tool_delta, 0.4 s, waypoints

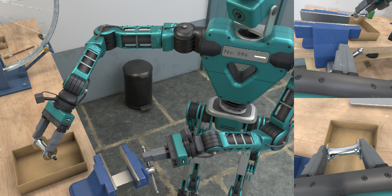R -338 718 653, -50 71 -50, -71 0 70, 68. L -6 746 609, -97 17 -14, -15 0 99, 0. Camera 841, 0 64 77, 100 1 0

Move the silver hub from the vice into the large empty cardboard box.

R466501532500500500490 L500500500500500500501
